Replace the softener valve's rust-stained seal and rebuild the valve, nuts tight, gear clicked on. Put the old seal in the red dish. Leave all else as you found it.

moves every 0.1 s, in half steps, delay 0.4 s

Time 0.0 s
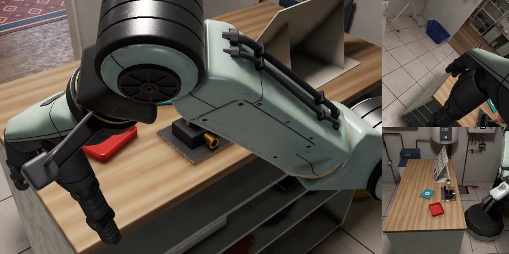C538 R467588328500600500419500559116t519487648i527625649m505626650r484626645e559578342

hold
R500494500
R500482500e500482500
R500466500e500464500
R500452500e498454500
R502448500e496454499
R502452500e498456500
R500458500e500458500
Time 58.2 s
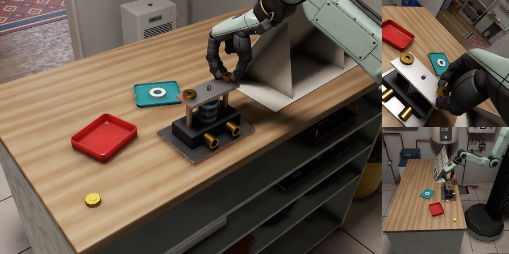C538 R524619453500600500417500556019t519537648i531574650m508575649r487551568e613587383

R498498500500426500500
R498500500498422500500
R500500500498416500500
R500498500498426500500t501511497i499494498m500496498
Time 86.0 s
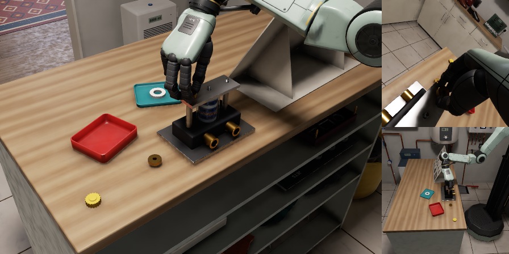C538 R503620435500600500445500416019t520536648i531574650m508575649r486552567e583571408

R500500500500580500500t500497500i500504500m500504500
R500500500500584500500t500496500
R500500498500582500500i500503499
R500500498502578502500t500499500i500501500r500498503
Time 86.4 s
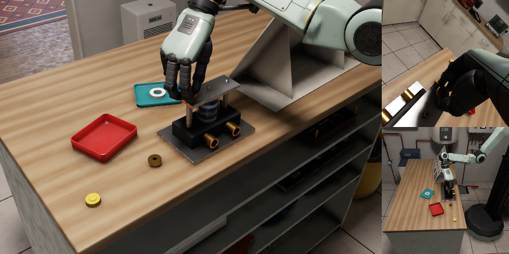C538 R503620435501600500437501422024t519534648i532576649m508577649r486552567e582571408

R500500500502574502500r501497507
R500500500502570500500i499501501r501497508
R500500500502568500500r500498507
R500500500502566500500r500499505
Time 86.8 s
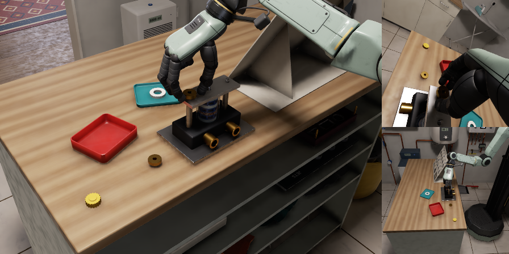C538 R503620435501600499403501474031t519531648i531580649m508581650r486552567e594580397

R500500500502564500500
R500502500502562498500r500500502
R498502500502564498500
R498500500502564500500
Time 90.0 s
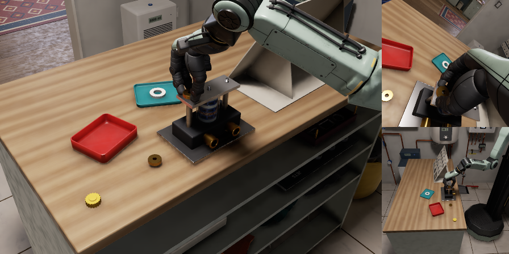C538 R503620435501600499447501585020t519536649i531574650m508575649r486550568e599584382

R500500500500436502500
R500500502500436500500
R500500500500432500500
R500500500498430500500
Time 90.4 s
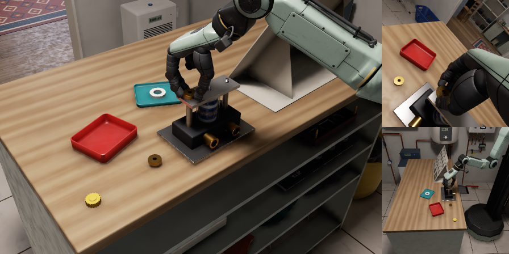C538 R503620435501600500412501548020t520536649i531574650m508575649r486552568e603585384

R500500500498428500500
R500500500498426500500
R500500500498422500500
R500500500498418500500
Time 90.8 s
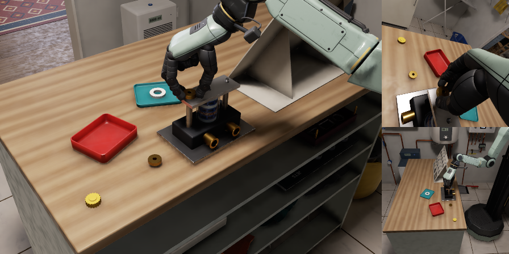C538 R503620435501600501400501500020t519536649i531574650m508575650r486552568e601584389

R500500500498414500500
R500500500498426500500t501512497i499494498m500495498
R500498500500448498500t500499500i500499500m500499500
R500498500500478498500i500501500m500501500
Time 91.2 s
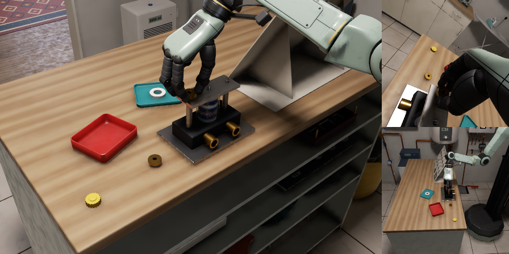C538 R503620435500600501416501445020t519536649i531574650m508575650r486552568e592578400

R502500500500508500500
R502500500500540500500t500500499i500501500m500501500
R502500500500568500500t500499500i500501500m500501500
R500500500500582500500t500496500i500504500m500504500
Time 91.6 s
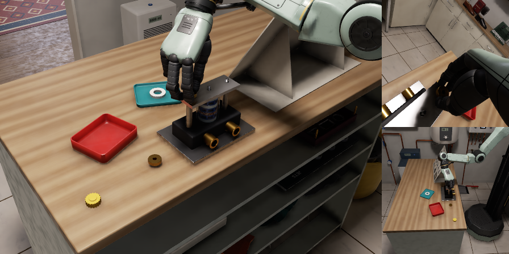C538 R503620435500600501449501414021t520535649i532574650m508576650r486552568e580569410

R500500500500584500500i499505499
R500500500502582500500
R500500500502576502500i500502500r500498505
R500500498502572502500t500501500i500501501r500499506
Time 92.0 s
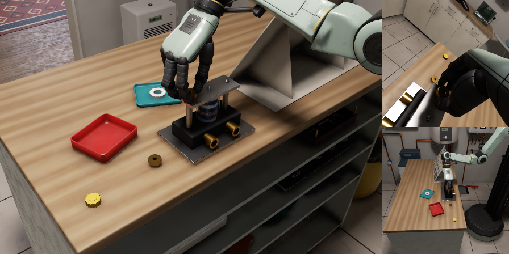C538 R503620435501600500423501436025t519533649i532577650m508578650r486552568e586574406

R500500498502570500500r500499506
R500500500502568500500r500499506
R498500500502566500500r500498505
R498502500502564500500r500498504
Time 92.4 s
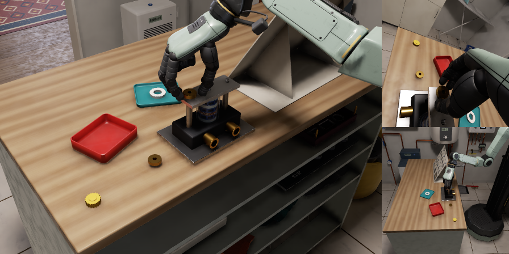C538 R503619435501600499400501491032t519530649i531581649m508581650r486551570e597582394

R500502500502564500500
R500500500502564500500
R498498498500564500500r500500501
R498500498500566498500
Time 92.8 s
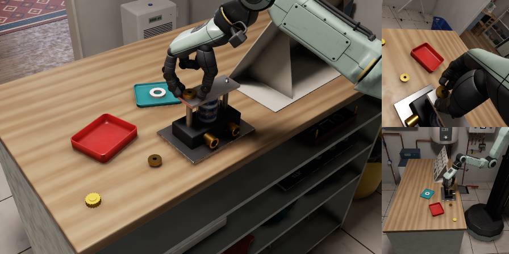C538 R503619435501600499406501535032t519531649i531581650m508581650r486549577e603585386

R498500500500568498500
R498500500500570498500
R500500500500572498500
R500500500500576498500t500501500i500498500m500498500
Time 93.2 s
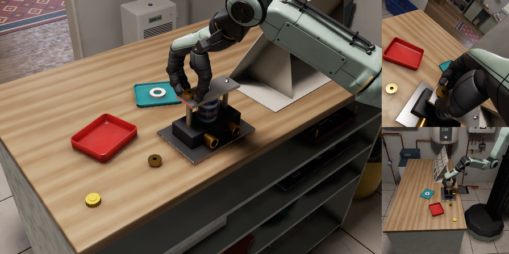C538 R503619435499600499439501579032t519531649i531581650m508581650r486548580e602585382

R500500500501580496500t500505500i500494500m500495500
R498500500501580496500m500495500
R498500500500568498500t500501500i500494500m500495500
R500498500500548498500t501499500i500495500m500495500
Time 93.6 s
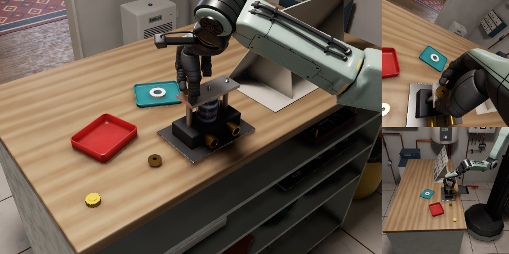C538 R503620435499600499489501599031t519531649i531581650m508581650r486548580e593583382

R500498500498520498500t502507498i499497499m500498499r500500499
R500498500498490498500t502517496i499495498m499495497r500500497
R500498500500458498500t502519495i499494497m499494496r500500496
R502498500500432500500m500493497r500500496
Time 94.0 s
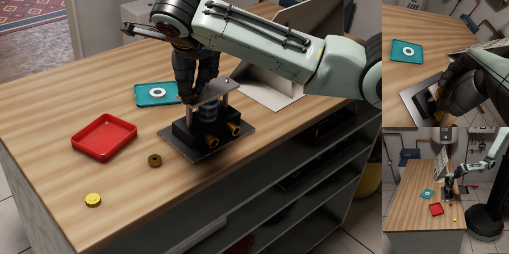C538 R503620435498600500542501591024t518532649i531575650m508576650r486548580e578576384

R502498500500420500500t501521494i498492497m500492497r500500496
R502498502500420500500t501522493i498490497m500490496r500500497
R502498502500422500500r500501497
R502498502500424502500r500501497
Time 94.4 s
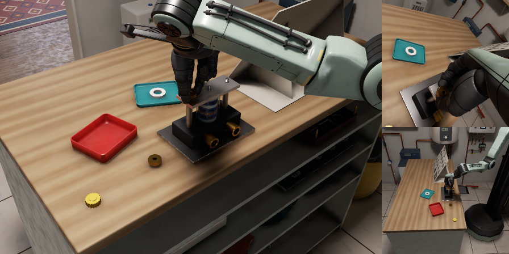C538 R503620435500600499527500596021t519535648i531574650m508575649r486548576e579576383

R502498502500428502500r500501497
R502498502502430502500
R502498502502432502500r500501497
R502498502500434502500
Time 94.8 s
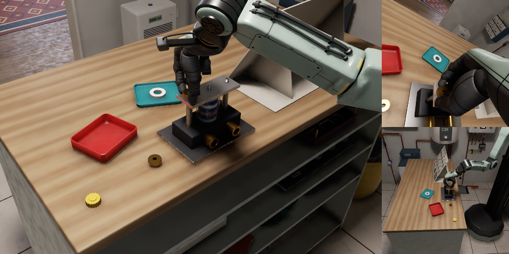C538 R503620435501600499468501595020t520535648i531574650m508575649r486549572e593583382

R500498502500436502500
R500498502500436502500t500521494r500502499
R502498502500434500500
R500498502500434500500
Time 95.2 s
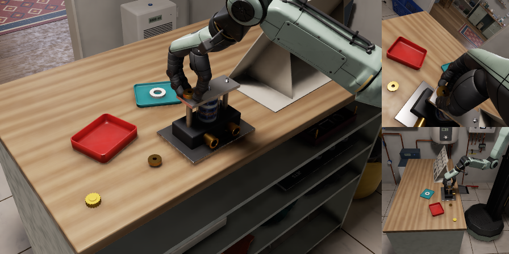C538 R503620435501600500425501566020t520536648i531574650m508575649r486550569e602585382

R500498502498432500500
R500498502498430500500
R500500502500426502500
R500498502500422502500
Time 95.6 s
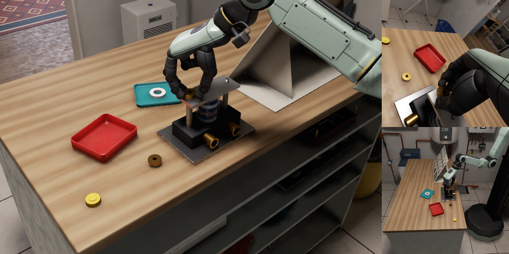C538 R503620435501600500404501530020t519536648i531574650m508575650r486552567e603585386

R500498502498420500500
R500500502498416500500
R500498502498414500500t500519494i499491497m499491496
R500498502498430500500t500509498i499496499m500496499
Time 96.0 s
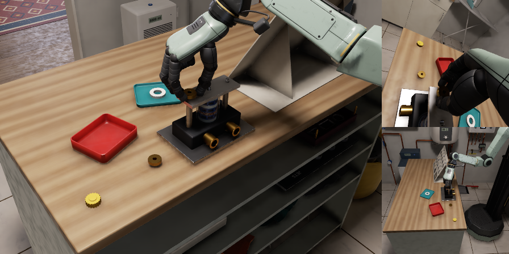C538 R503620435500600501405501470020t519536648i531574650m508575650r486552567e597581395

R500498500500452500500t500499500i499500500m501500500
R500498500500482500500i500501500m500501500
R500498500500512500500t500499500
R500500500500544500500i500501500m500501500
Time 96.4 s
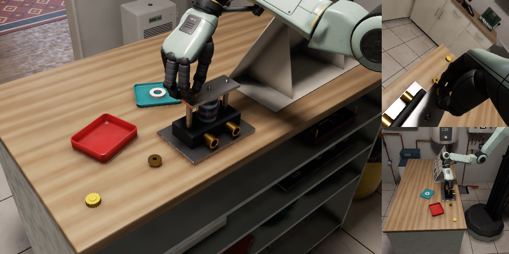C538 R503620435500600500439501421021t519536648i531574650m508576650r486552567e584573407

R500500500500572500500t500499500i500502500m500502500
R502500500500582500500t500496500i500504500m500504500
R502500500500582500500t500497500
R500500498500580500500m500501500
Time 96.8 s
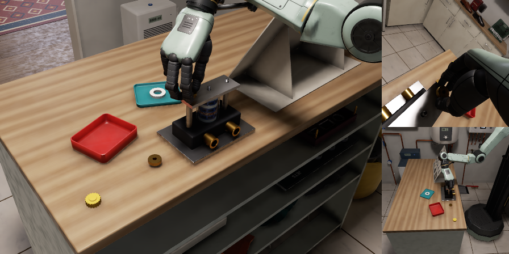C538 R503619435500600501443501418025t519533649i531576650m508577650r486552567e581570409

R498500498502576500500i500501500r500498503
R500500500502572500500r500497507
R500500500502570502500t501500500r500497508
R500502500502566502500m500501500r500498507
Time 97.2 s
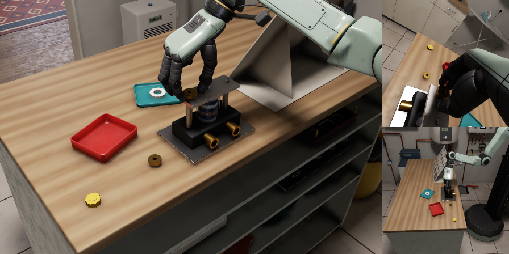C538 R503619435501600500406501466031t519530649i531580650m508581650r486552567e593579399

R500502500502564500500i499501500r500499505
R500500500502564498500t500501500r500500504
R500500498502564498500
R498500498502562500500
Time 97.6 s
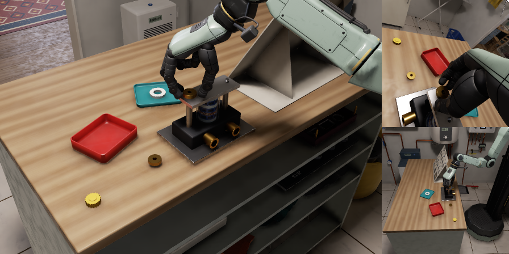C538 R503619435501600499401501514031t519530649i531580650m508581650r486549574e601584389

R498500500500564500500
R500500500500566498500
R500500500500568498500
R500502500500570498500
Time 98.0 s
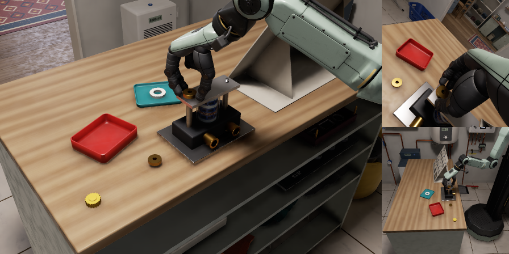C538 R503619435500600499423501564031t519531649i530581650m508582650r486548579e603585383

R498502500500574498500
R498500500501576496500t500502500i500498500m500498500
R500500500501580496500t500505500i500495500m500495500
R500500500500582498500m500495500
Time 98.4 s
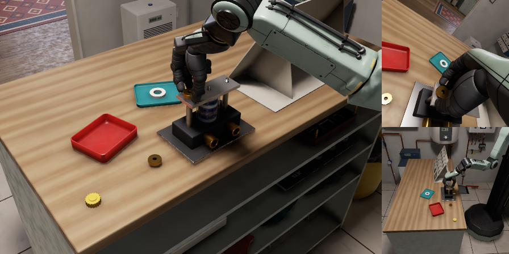C538 R503619435499600499464501593031t519531649i530581650m508582650r486548579e598584381

R500498500500566498500t500499500i500495500m500495500
R498498500499544496500t501499500i500495500m500495500
R500500500498524498500t502504499i500499499m500499499
Rt502514497i500496499m500496498r500500498
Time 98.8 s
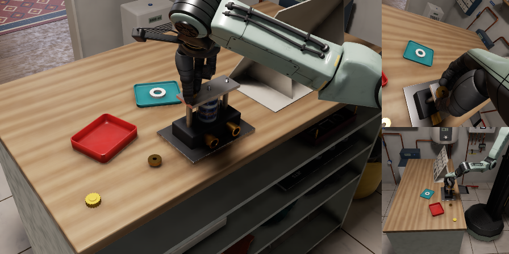C538 R503620435498600500522501597026t519533649i530578650m508578650r486548580e585579382

Rt502523494i499493497m499492496r500500496
R500498500t502525493i499491497m499490496
R500498502500498498500i498490497m499489496r500500496
R502498502500488498500r500500497
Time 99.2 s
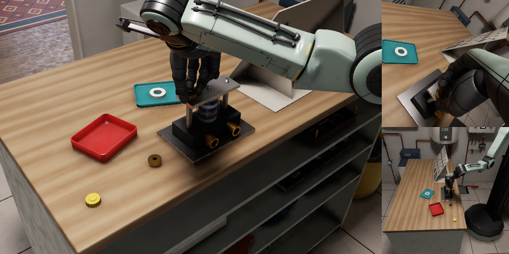C538 R503620435499600500550501587024t519532649i531575650m508575650r486548579e575574385

R502498502500474500500r500500497
R502498500500452500500r500501497
R502500500500430500500
R502500502500420500500r500501497
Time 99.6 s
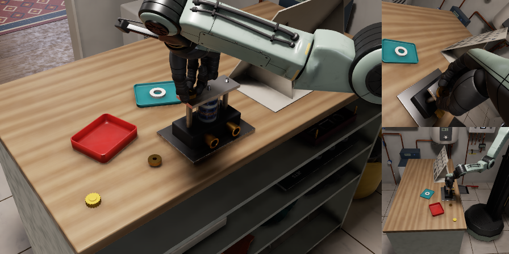C538 R503620435500600500548500588021t519535649i531574650m508575650r486548574e574573385

R502498502500420500500
R502498502500422502500r500501497
R502500502500424502500
R502500500500428502500
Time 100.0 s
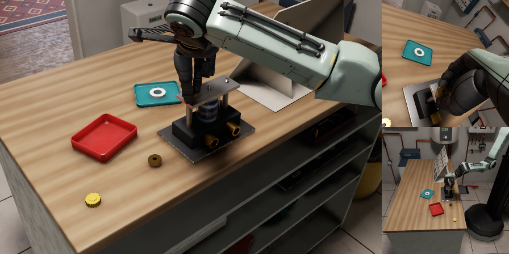C538 R503620435500600499509501600021t519535649i530575650m507574650r486549571e583578383

R500500500500432502500t500524493m500491496r500501499
R500500500500434502500
R500500500500434500500
R500500502500434500500
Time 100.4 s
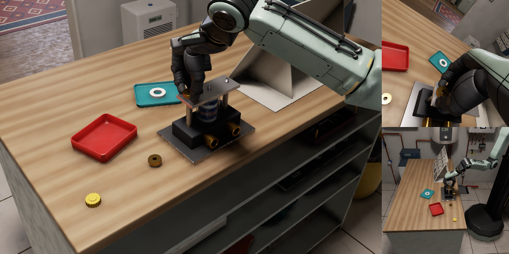C538 R503619435501600499453501588021t520535649i530575650m507574650r486551568e597584382

R500500502500436502500
R500500502500436502500
R500500500500434500500
R500500500500432500500
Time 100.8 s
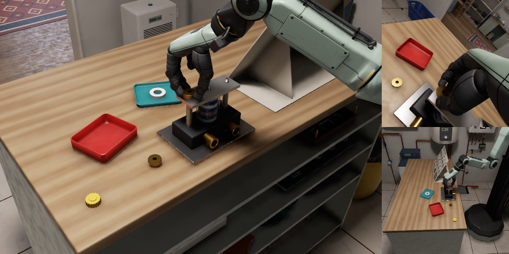C538 R503619435501600500416501555020t519535649i530575650m508574650r486551567e603585383

R500500502498430500500
R500500502498426500500
R500500500498422500500
R500500500498420500500t500523492
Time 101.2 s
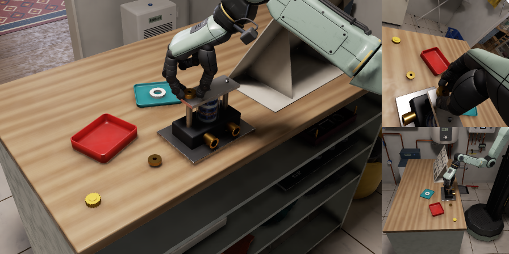C538 R503619435501600501400501508020t519536649i530575650m508575650r486551567e601584388

R500500500498416500500
R500500500498416500500t500518494i499491497m500492496
R500500500498434498500t500507499i500497499m500497499
R500498500500456498500t501500500i500501500m500500501
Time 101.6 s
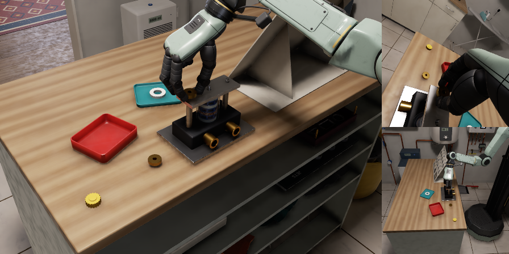C538 R503619435500600501408501460020t518536649i530575650m508575650r486551567e593579398

R500498500500488500500t500499500m500501500
R500500500500520500500
R502500500500552500500t499500500i500501500
R502500498500576500500t500498500i500503500m500502500
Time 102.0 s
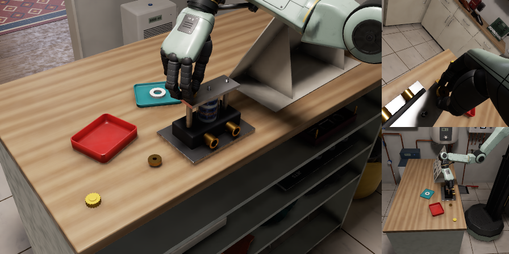C538 R503619435500600501448501415022t518535649i531576650m508576650r486551567e581570409

R500500498500584500500t501496500i500505500m500505500r500499503
R500500500500582500500t501497500r500497507
R500500500500580500500t501499500i500502500r500497508
R500500500500576502500m500500499r500498507
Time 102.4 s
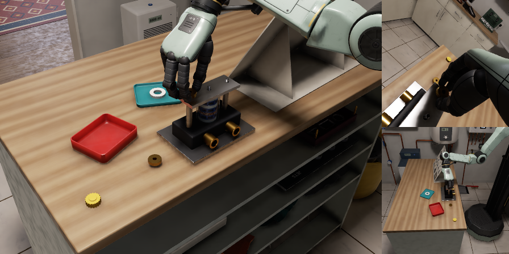C538 R503619435500600501436501424025t518533649i531577650m508577650r486551567e584572407

R500502500502572502500m500499500r500500505
R500502498502570500500r500500504
R500500498502566500500
R500500500502564500500
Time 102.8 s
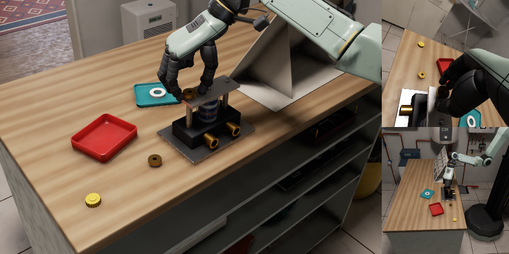C538 R503619435501600499402501483033t519530649i531582650m508582650r486548575e596581396

R500500500502564500500
R500500500500564498500
R498500500500564498500
R498500500502566498500
